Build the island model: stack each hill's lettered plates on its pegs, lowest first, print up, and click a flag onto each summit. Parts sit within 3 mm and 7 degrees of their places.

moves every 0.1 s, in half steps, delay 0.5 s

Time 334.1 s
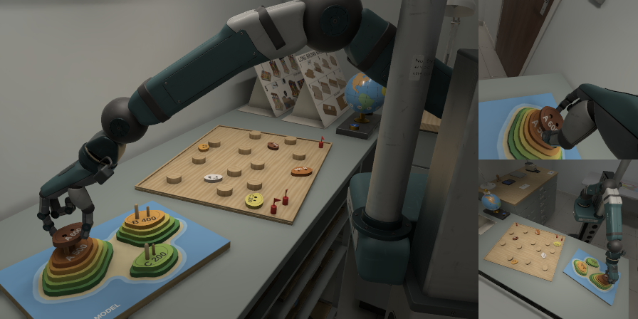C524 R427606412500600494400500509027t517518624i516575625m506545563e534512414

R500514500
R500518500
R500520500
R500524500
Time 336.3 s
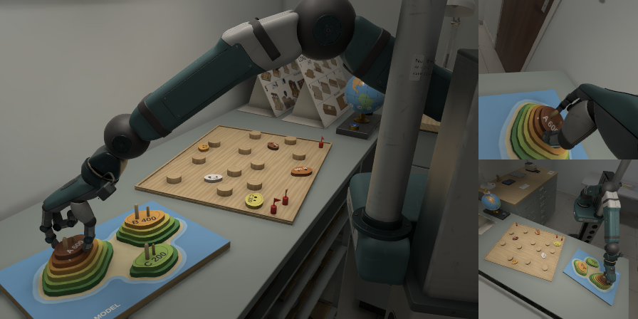C524 R427613412499600495400500509028t516518624i516576625m506545563e532515415

Ri499501500m500500506
Rm500501504
R500496500m500501503
R503470503503496497500
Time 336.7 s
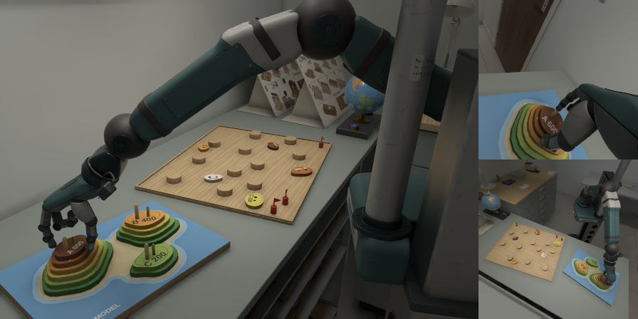C524 R427613412499600495400500509039t516510624i516584626m506544565e532515415

R508444508506490492500
R523444521520474481500
R537466535530454469500
R545484545534442461500
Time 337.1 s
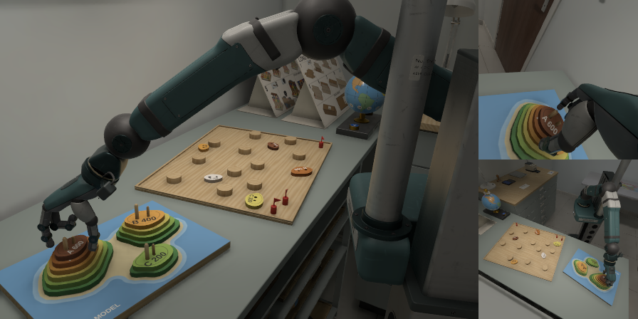C524 R427613412499600495400500509043t515507624i515587626m506543573e532515415

R550494548531436458500
R554496549527432457500
R554496549521428456500
R556500549515428458500
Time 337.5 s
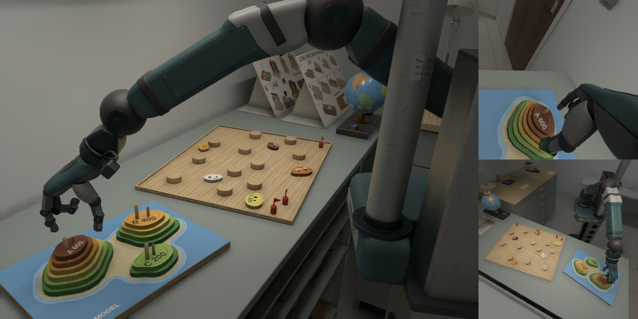C524 R430604415508600505400508497043t515507624i515587626m506543574e534511415

R560502546509426459500
R562502545503426458500
R563502543496426458500
R563502541491426459500
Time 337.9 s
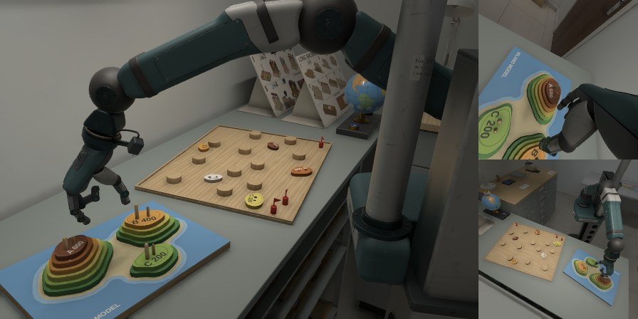C524 R441602426526591533418539459043t515507624i515586626m506543574e533513418

R567502540484426458500
R566500538478428460500
R566500536473430461500
R565500534467434463500
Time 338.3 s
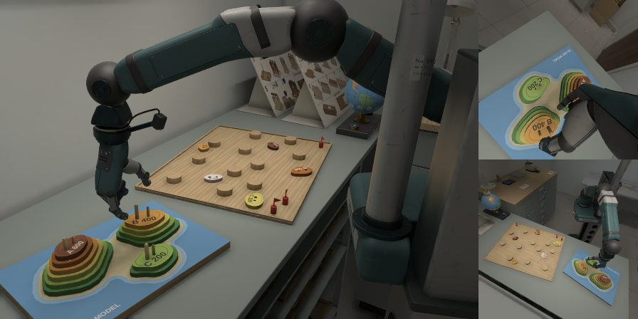C524 R453601436528580553462560430043t515507624i515586626m506543574e531517421

R567498534461436464500
R565498532455440467500
R560500529452446472500
R549500526458458477500
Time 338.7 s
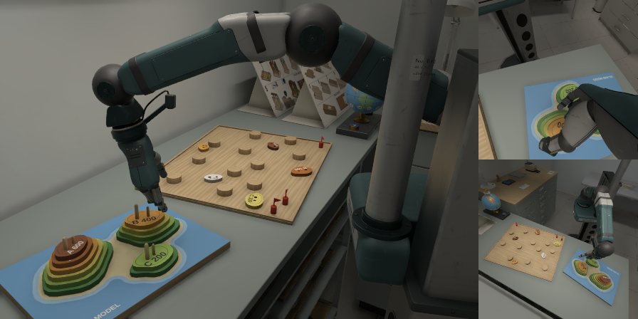C524 R465601445521580557519554418043t515507624i515586626m506543574e530520425

R537500518467472483500
R520500508482486492500
hold
R500500498500500498500
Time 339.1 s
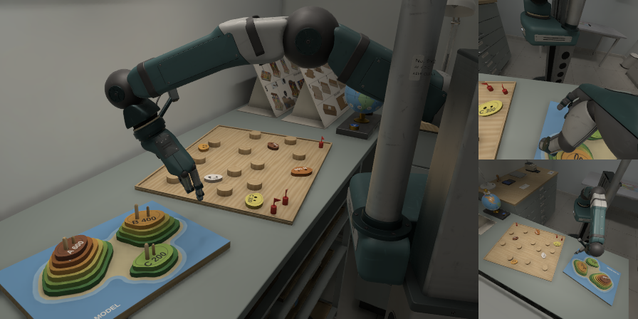C524 R478601451518589541564521426043t515507624i515586626m506543574e530521430

hold
hold
B500500499
B500500489
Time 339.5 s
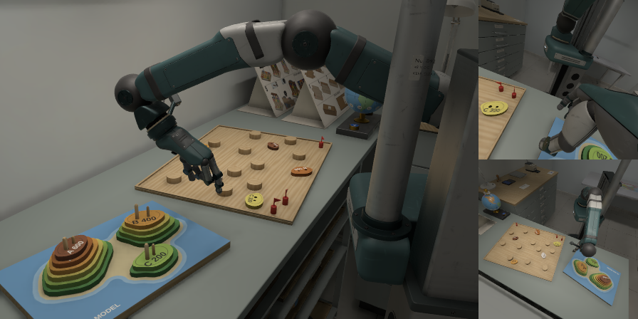C524 R485601454521594526577501436043t515507624i515586626m506543574e531523434

B500500471
R503500503 B500500453
B500500446
B500500451
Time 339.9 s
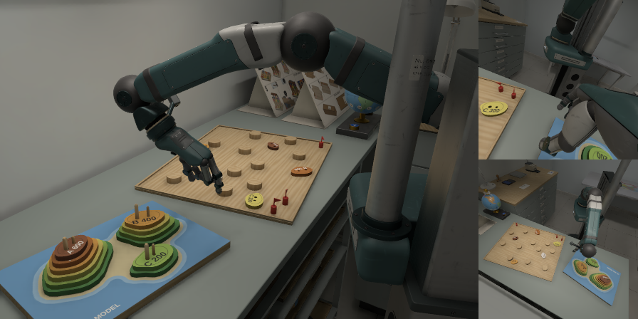C524 R485602454522594526577500436043t515507624i515586626m506543574e530524434

B500500466
B502500483
B510500485
B524499472
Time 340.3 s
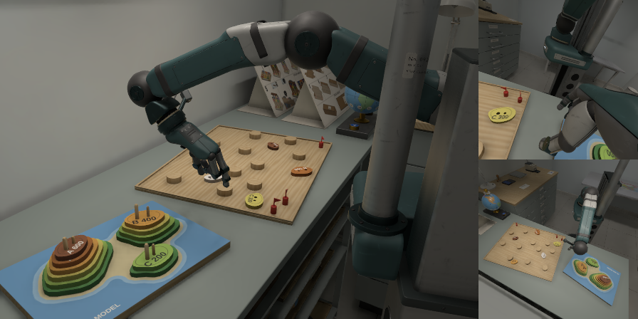C524 R490602465524594524571500430043t515507624i515586626m506543574e533524439

B539498451
B549497438
B553497433
R502498501 B551497435
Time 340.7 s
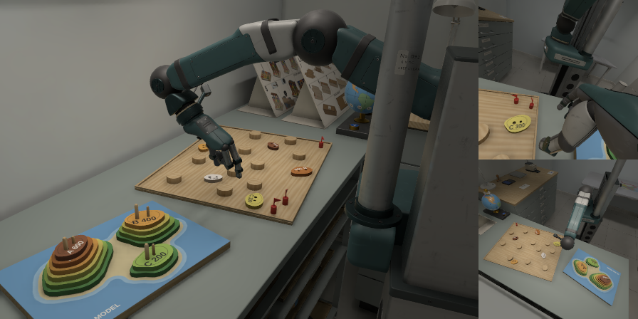C524 R497602474526594522565500424043t515507624i515586626m506543574e538523446

B544498444
B532498459
B517499479
R494500493
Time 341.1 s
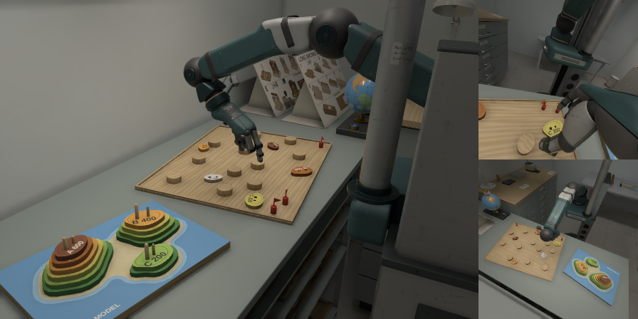C524 R514602503529594518553500416043t515507624i515586626m506543574e548523466

hold
hold
hold
hold
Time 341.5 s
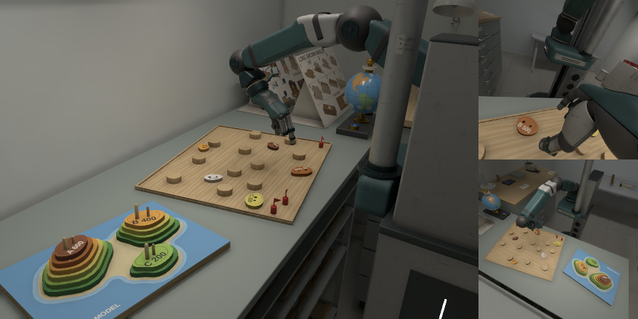C524 R537602531531594513540500409043t515507624i515586626m506543574e567523491

R500498498
hold
hold
hold
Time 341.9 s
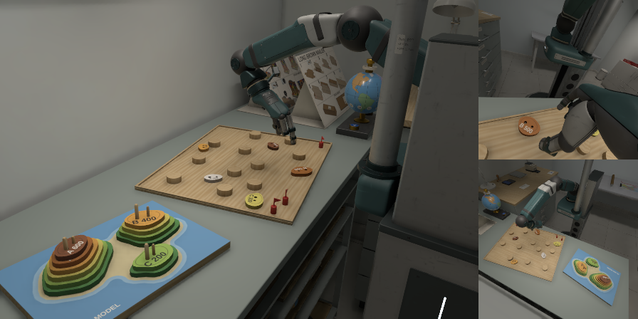C524 R537602530531594514541500409043t515507624i515586626m506543574e568524492

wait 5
R519518502500504500500t500499500
R540540505500508500500
R558558509500512498500
R560564511501514498500
R549564507502512500500
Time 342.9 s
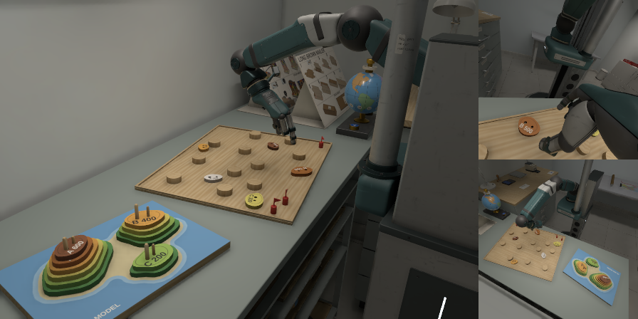C524 R537601530531594514541500409043t515507624i515586626m506543574e568523492

R531558503
R515554501500502500500
R504552501
R500550500
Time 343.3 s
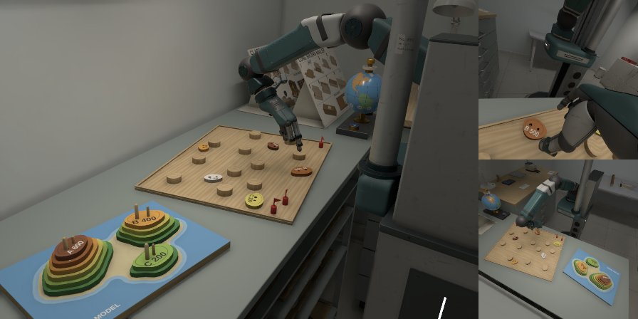C524 R543608531532594512536500407044t515506624i515586626m506543574e571523494

R500544500
R500526498
hold
Ri499501500
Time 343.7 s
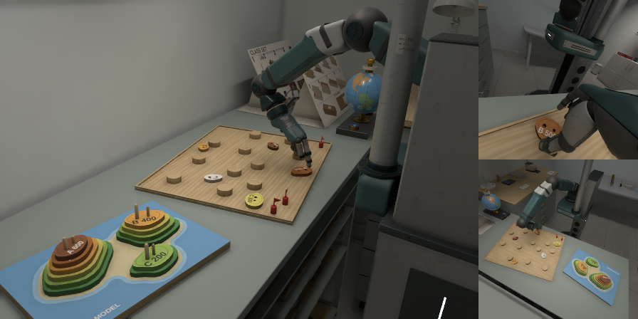C524 R551621532533594511531500405044t515506624i515586626m506543574e573526498

Rt499501500
Rt499506500i499495500
Rt499512500i499489500
Ri500489500
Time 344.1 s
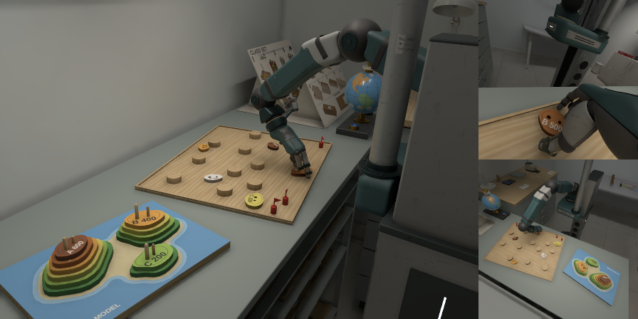C524 R551628532534594511531500405044t516506624i516586626m506543574e571531499

Rt499512500i500489500
R500508502t499511500i500489500
Rt499510500
Rt499510500i500490500
Ri500489499
Rt499510499
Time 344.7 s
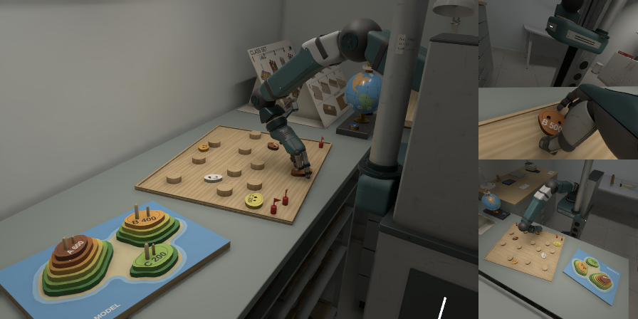C524 R551628532534594511531500405039t516510624i515585626m506543574e571531499

Rt499511499i500488499
Rt499505499i500496499
Rt500512498i501488498m500500497
Rt500520496i502480496
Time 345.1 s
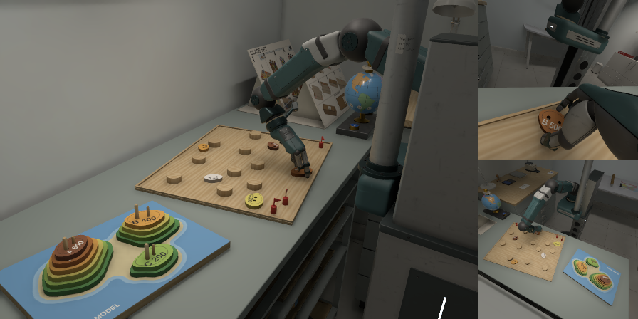C524 R551628532533594511531500405034t516514625i515582626m506543574e571531499

R502508500t500522496i502479496m500500497
Rt500523495i502479496m500500497
Rm500500497
Rt500523495m500500497
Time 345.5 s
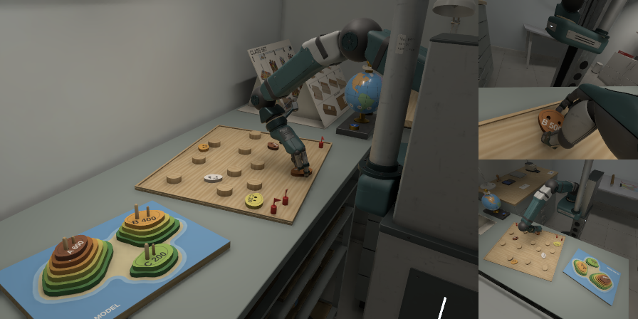C524 R550628532533594511531500405029t516516625i515577626m506543574e571531499

Ri503479495m500500497
hold
R500504500m500500497
R500482500
R500458500504504499500m500500497
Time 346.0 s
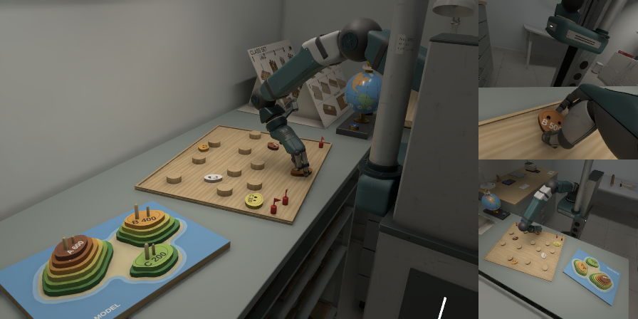C524 R551628532533594511531500405027t516518624i515575625m506544569e571531499

R494446501514512497500
R489450505523522495500
R482466510537538493500t502522495m500501499
R476480514548552493500
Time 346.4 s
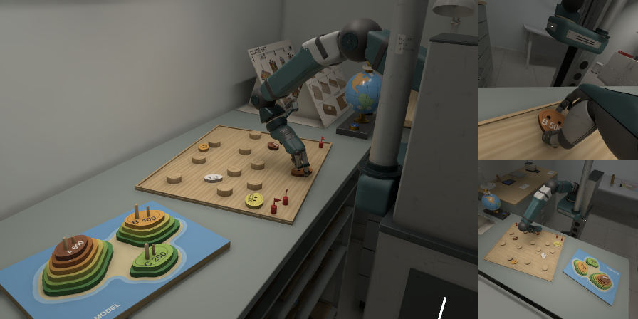C524 R551628532533594511531500405026t516518624i516575625m506544566e571531499

R473486517550560495500
R472486519549566499500
R474486522548570501500
R474486522544572504500
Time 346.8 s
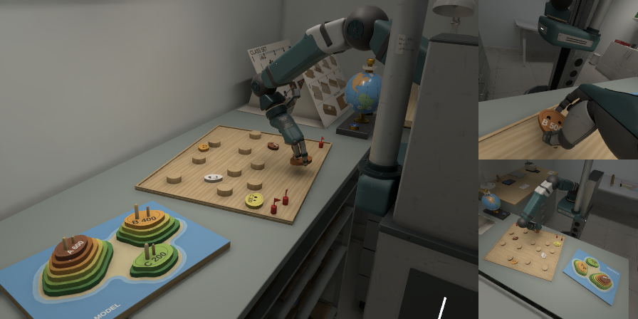C524 R549619534537591518520511403026t515518624i516575625m506544563e573524497

R476486522541572507500
R477486524538574512500
R477484524536576514500
R477484524533576517500
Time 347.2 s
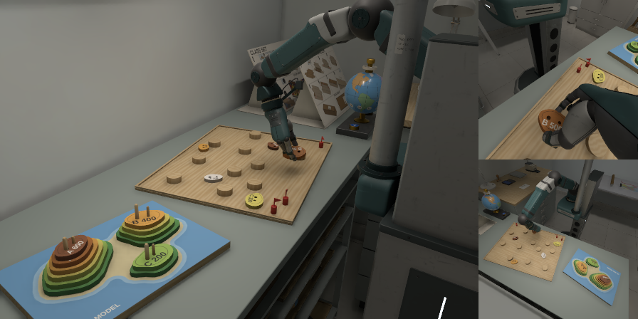C524 R544615537551581530480545413027t515518624i516575625m506545563e574518494

R479484523527576520500
R479484523526576523500t503522495
R481484523522576526500
R481482523519576528500
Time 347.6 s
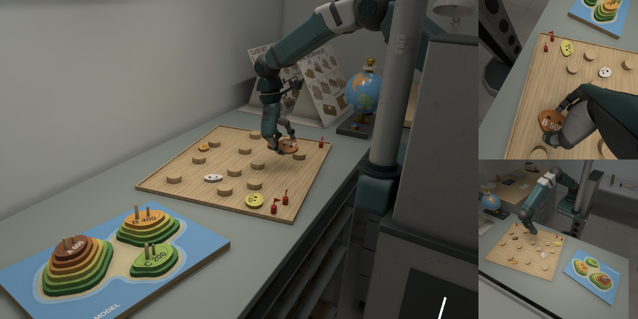C524 R539612541560577523440562450027t515518624i516575625m506545563e577512492

R481482523518576533500
R482482521514574536500
R484482520513572538500
R484484520509572541500
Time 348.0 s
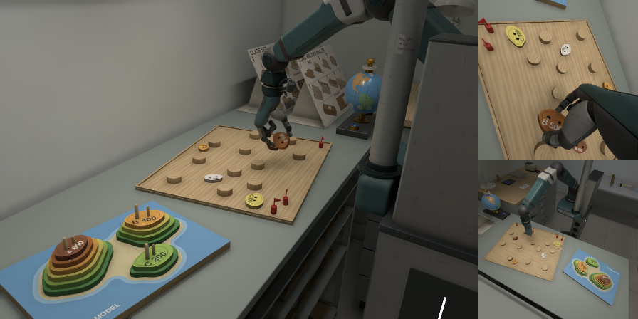C524 R534609546556583506417556501027t516518624i516575625m506545563e580507490

R484486520506570546500
R486486520505568548500
R486484520503564549500
R488488517501558549500
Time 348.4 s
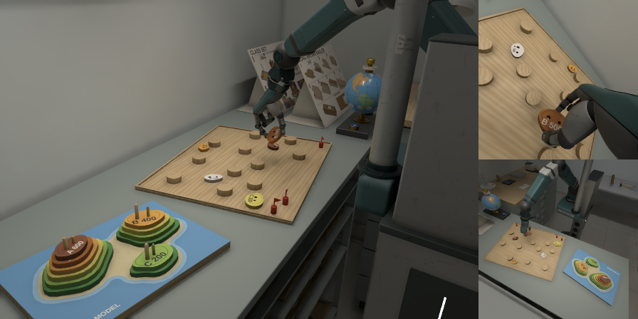C524 R529606550534593491421534551027t517518624i516575625m506545563e585501487

R491490512499546541500
R494494510499534533500
R497496507500518518500
R499500502499506506500
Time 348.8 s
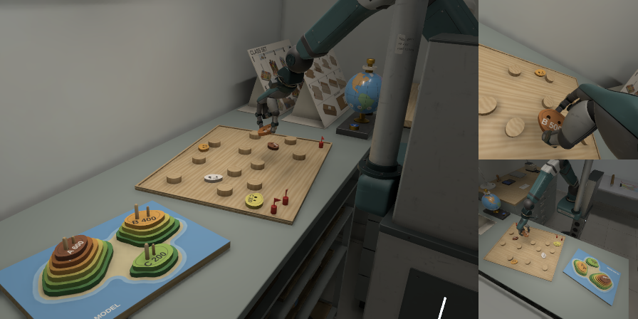C524 R525603554497599486448510585027t517518624i516575625m506545563e589496484

hold
R500500500500500500500
B500500501
B500500511
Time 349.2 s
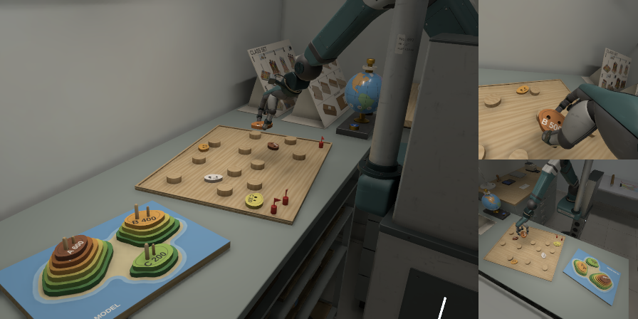C524 R522601556467594491475500597027t517518624i516575625m506545563e591494483

B500500528
R500498498 B500500544
R497498497 B500500547
R500500498 B500500537
B500500518
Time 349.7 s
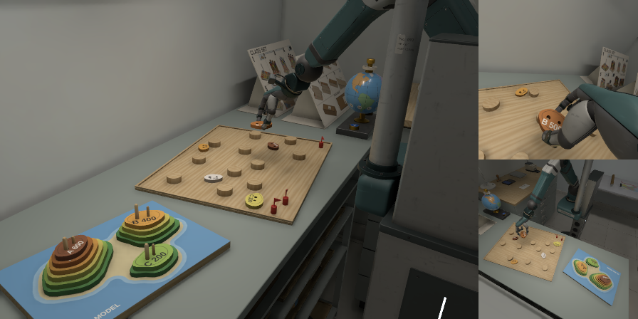C524 R521601557466594491476500597027t517518624i516575625m506545563e591494483

R503500503 B496500504
B488500498
B478500496
B469500493
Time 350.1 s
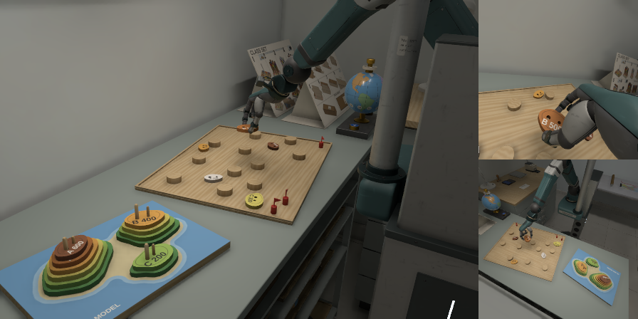C524 R509601546467594488466500594027t517518624i516575625m506545563e586494480

B460501490
B452501490
B445501490
B439501492
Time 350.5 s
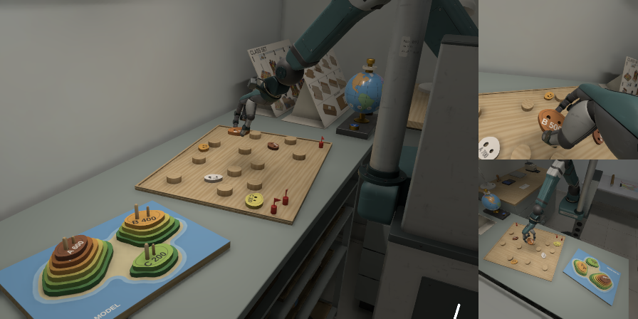C524 R503601540467594486462500592027t517518624i516575625m506545563e583494477

B433502491
B430502492
B427502494
B426502496
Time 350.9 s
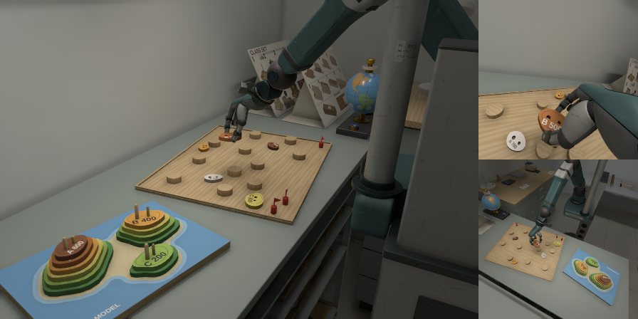C524 R497601527467594487463500593027t517518624i516575625m506545563e576494464

B425502496
B427502497
B429501499
B433501499
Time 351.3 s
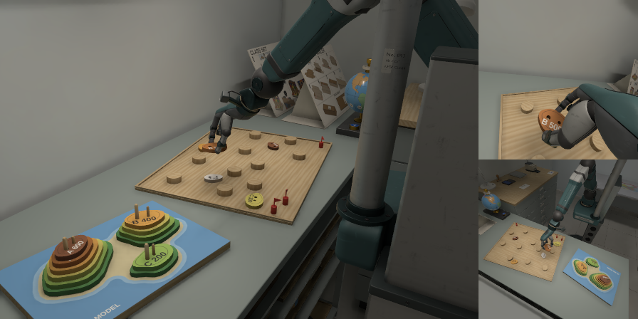C524 R486601505467594487464500593027t517518624i516575625m506545563e564494441

B437501499
B443501498
B450501500
B458501500
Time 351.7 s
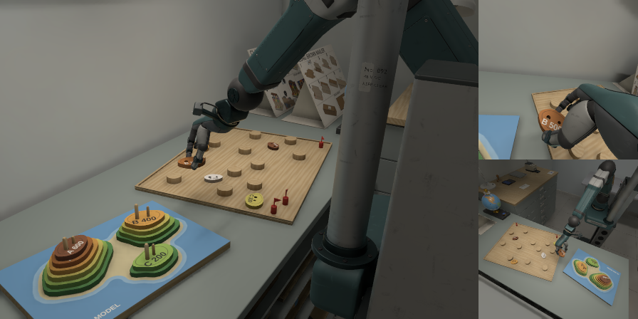C524 R475601483467594488465500594027t517518624i516575625m506545563e551494415

B467501500
B476501501
B485501501
hold
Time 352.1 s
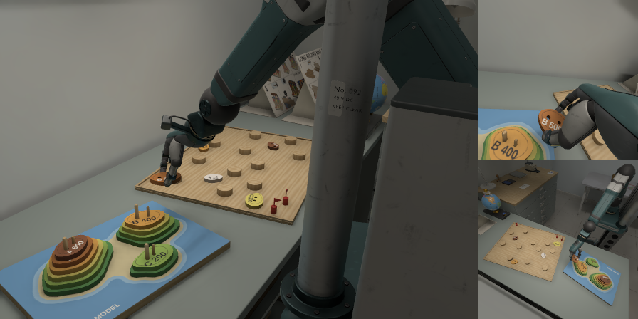C524 R462601459467594488466500594027t517518624i516575625m506545563e538494392

hold
hold
hold
hold
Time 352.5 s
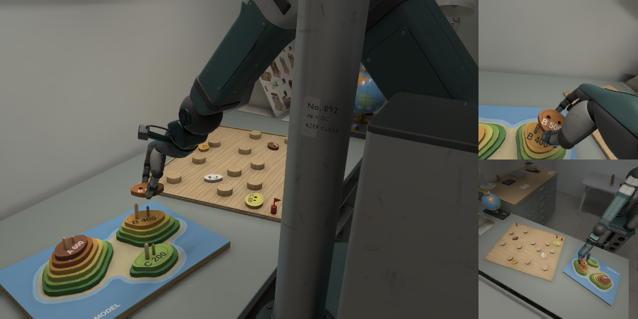C524 R455601447467594488467500594027t517518624i516575625m506545563e531494380

hold
hold
hold
B500500500
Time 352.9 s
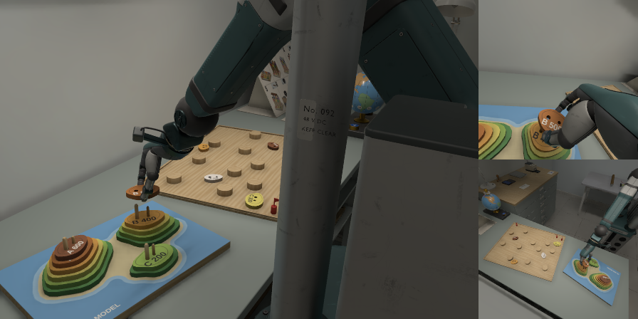C524 R454601445467594488466500594027t517518624i516575625m506545563e530494378

hold
hold
hold
hold
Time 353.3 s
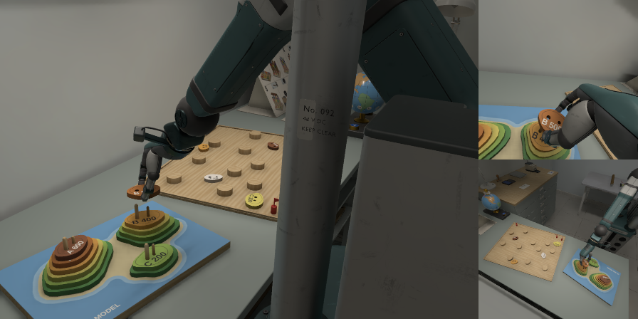C524 R454601445467594488467500594027t517518624i516575625m506545563e530494379

hold
R496512499
R493524497500498498500
R494528499
R498522499
R501518498
R502516500
hold
R500502500
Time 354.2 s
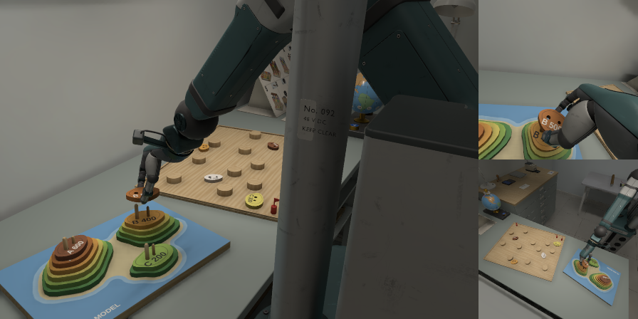C524 R453604445467594488466500594027t517518624i516575625m506545563e529496379

hold
hold
R500500500
hold
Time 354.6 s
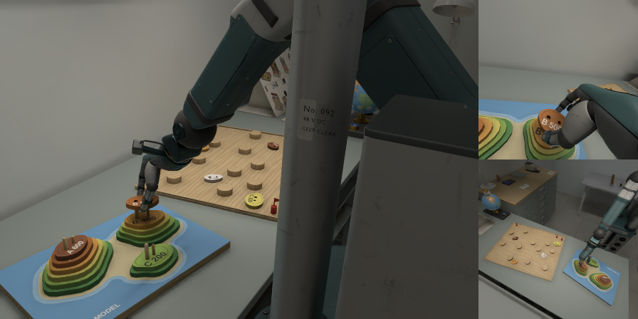C524 R453608445468594488466500594027t517518624i516575625m506545563e528498381

hold
R500506500
R500514500
R500520500
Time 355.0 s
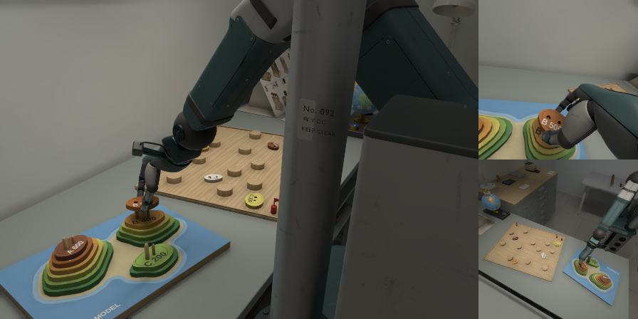C524 R453608445468594488466501594027t517518624i516575625m506545563e527498381

R500522500
R500524500
R502524500
R502518500
hold
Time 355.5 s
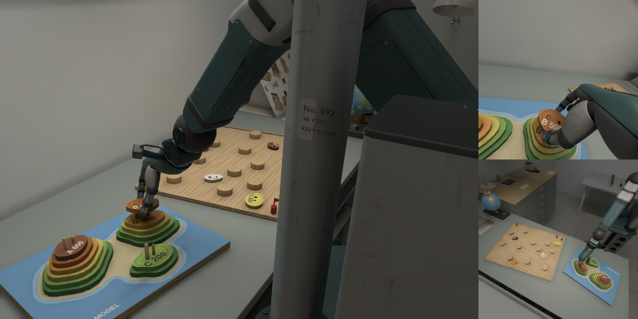C524 R453610445468594488466501594027t517518624i516575625m506545563e527498382

hold
hold
Rt501511498i500489498
Rt500499500i500499500
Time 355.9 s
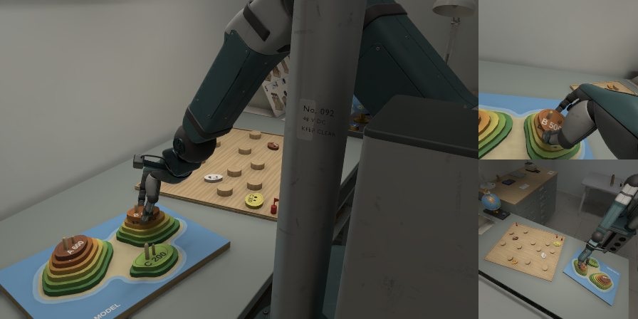C524 R453615445468594488466501594027t517518624i516575625m506545563e525501383

Rt500498500i500502500
Rt500496500i501504500
Rt500491500i501509500m500499503
Rt499491500i500509500m500499506
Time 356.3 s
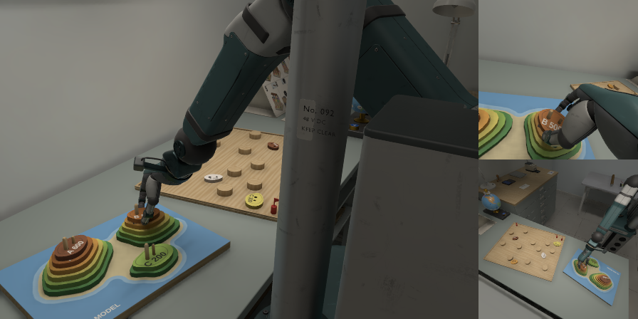C524 R453615445468594488466500594027t517518624i516575625m506545563e525502384

Rt499495500i500505500
Ri499501500m500500506
R501482496502498500500t499500500m500500506
R504452489503494497500
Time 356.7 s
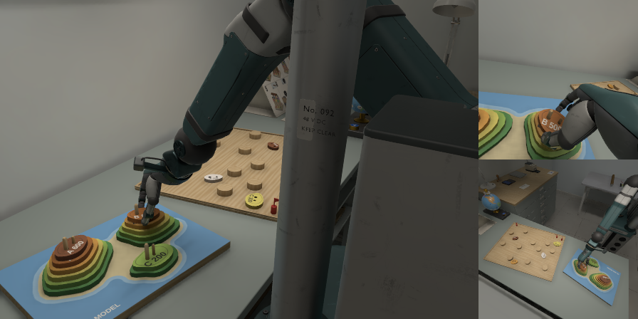C524 R453615445468594488466500594032t517515624i516579625m506545563e525501384

R513438466512478489500
R527450430523456476500m500500501
R539472403531438466500
R544482389534430461500
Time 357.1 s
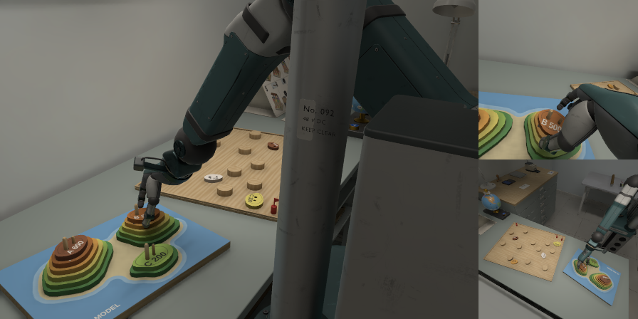C524 R453615445468594488466500594041t516508624i515585625m506543570e525501384

R544486389535428463500
R543488392533430466500
R538492405528438471500
R529494423523448476500
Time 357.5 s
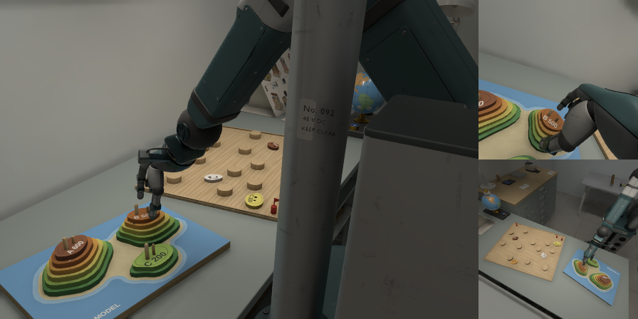C524 R458605436480598493446495584042t515508624i515585625m506543574e530493377

R517496449515466484500
R507498476506484492500
hold
hold
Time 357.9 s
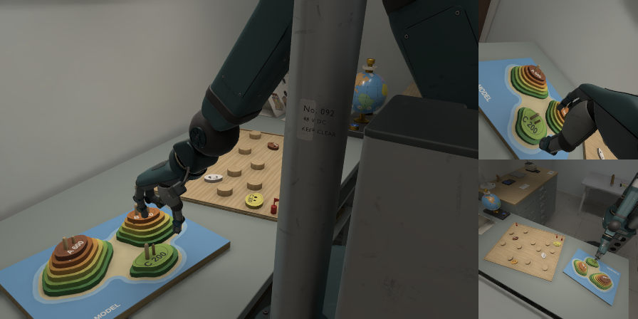C524 R467603418501599511415495552042t515508624i515585625m506543574e537484364

hold
hold
B502500500
B509500501
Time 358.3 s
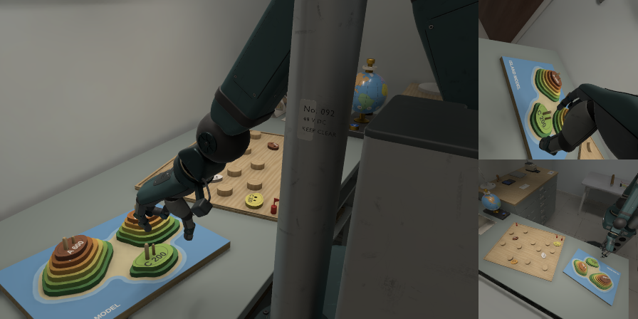C524 R472601407507597525404500528041t515508624i515585625m506543574e542481358

B520500501
B531500501
B541500500
B550500501
B557500502
